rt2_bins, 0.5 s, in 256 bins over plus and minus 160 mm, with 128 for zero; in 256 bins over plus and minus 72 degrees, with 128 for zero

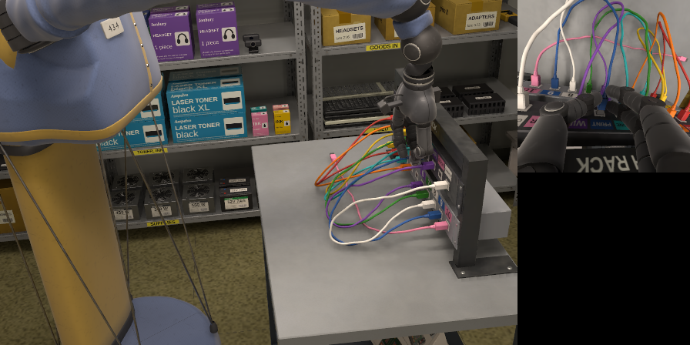R 863 -120 166, -2 19 -98, -47 86 17, 5, tips 0 -14 175, 15 12 177, -15 15 179. Base. Camera 880 -1337 802, -25 83 -49, 96 25 -7

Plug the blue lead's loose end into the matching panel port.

0 130 129 128 126 127 128 255 128 128 128 128 128 128 128 128 128 128 128 128
